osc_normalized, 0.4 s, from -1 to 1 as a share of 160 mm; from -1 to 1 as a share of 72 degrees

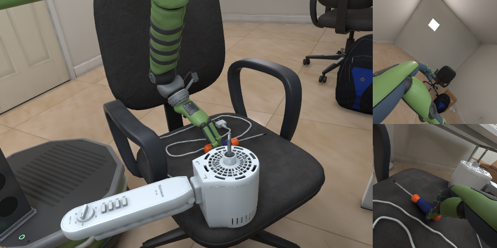R 227 -613 459, 16 -11 -98, -47 -88 2, 23, tips 28 47 146, 24 87 145, 6 84 146. L 533 -87 1014, 38 -88 -27, -92 -36 -12, 118, tips 15 27 141, 23 -110 144, 6 -110 144. Camera -432 -980 987, 72 47 -52, 50 -86 -10

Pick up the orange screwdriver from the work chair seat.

[-0.036, -0.030, 0.524, 0.030, 0.063, 0.037, 0.86, 0.000, 0.000, 0.000, 0.000, 0.000, 0.000, 0.000, 0.000, 0.000, 0.000, 0.000, 0.000, 0.000, 0.000, 0.000, -1.00, 0.000, 0.000, 0.000, 0.000, 0.000, 0.000, 0.000, 0.000, 0.000]
